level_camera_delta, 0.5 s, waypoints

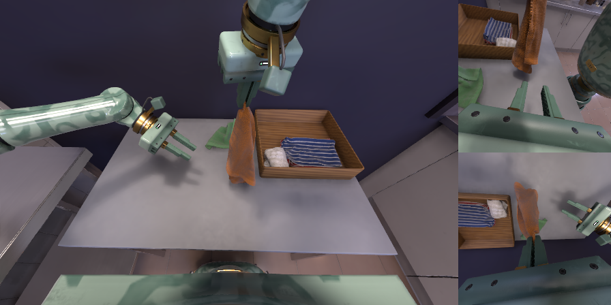R 31 183 282, -13 95 30, -96 -4 -27, 3. L -120 360 283, 77 59 -24, -29 -1 -96, 28. Base. Head 0 52. Camera 1338, 0 79 62, 100 0 0

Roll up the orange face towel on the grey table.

R488494488502472493498 L498499502501513504500 B500499500 E501500
